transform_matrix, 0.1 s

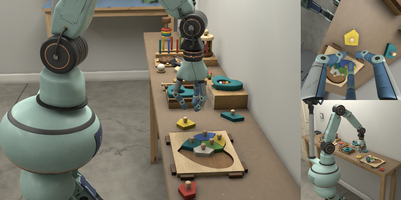R 362 -105 88, 1 -1 -100, 100 5 1, 26, tips 0 -22 146, 18 11 146, -18 10 146. Base. Camera 163 -1259 613, 6 92 -40, 100 -7 -1
matrix: -0.053 0.999 0.009 0.362 0.999 0.053 -0.007 -0.105 -0.007 0.008 -1.000 0.088; gripper: 0.026; thumb: 0.000 -0.022 0.146; index: 0.018 0.011 0.146; middle: -0.018 0.010 0.146
base: 0.000 0.000 0.000

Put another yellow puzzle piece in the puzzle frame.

matrix: -0.093 0.996 0.002 0.346 0.996 0.093 0.003 -0.079 0.002 0.002 -1.000 0.088; gripper: 0.027
